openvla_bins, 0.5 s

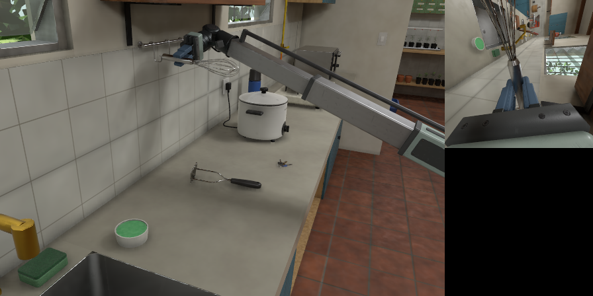R -145 -297 1169, -46 58 -67, -2 -76 -65, 19. Camera 627, 3 -92 -38

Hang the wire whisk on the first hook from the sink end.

127 135 131 128 128 128 0
